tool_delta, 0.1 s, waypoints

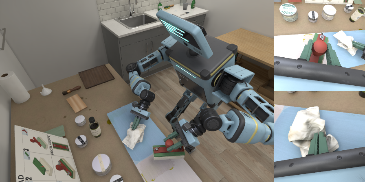R -51 807 550, -42 63 -65, -84 1 55, 2. L 111 645 346, -75 65 -14, -19 -1 98, 34. Base. Camera 845, -3 68 74, 100 4 0

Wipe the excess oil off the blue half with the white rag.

R473594465493495506499 L501501500500500500466 B500500500
